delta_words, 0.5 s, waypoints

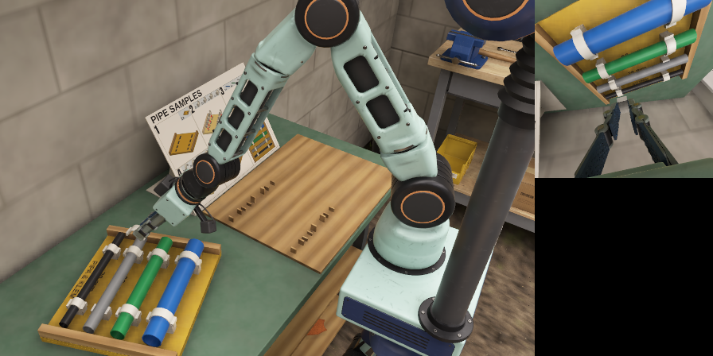R -251 771 812, -61 76 21, -33 0 -94, 19. Base. Camera 943, 1 61 79, 100 -2 0

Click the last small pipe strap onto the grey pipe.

R left 56 down 38 near 103 ccw 6 close 9
